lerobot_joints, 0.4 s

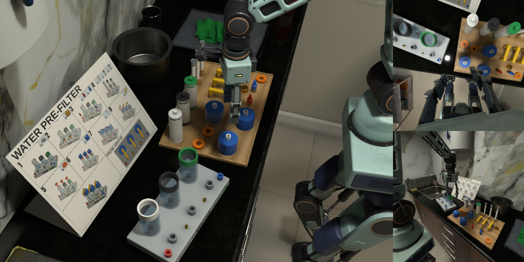R joints -13 9 -7 116 1 56 -12, 423 44 224, 0 0 -100, 30 -95 0, 69. Torso joints 407. Base. Camera 370 883 1082, 11 -65 -75, -98 -17 0
{"j1.pos": -13.3, "j2.pos": 8.5, "j3.pos": -7.5, "j4.pos": 115.8, "j5.pos": 1.4, "j6.pos": 55.7, "j7.pos": -12.4, "grip.pos": 50, "t1.pos": 406.6, "forward.pos": 0.0, "left.pos": 0.0, "turn_left.pos": 0.0}

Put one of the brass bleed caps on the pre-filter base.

{"j1.pos": 1.0, "j2.pos": 14.9, "j3.pos": -10.3, "j4.pos": 114.9, "j5.pos": 2.9, "j6.pos": 50.4, "j7.pos": -51.0, "grip.pos": 27, "t1.pos": 406.6, "forward.pos": -0.3, "left.pos": -0.2, "turn_left.pos": 0.0}
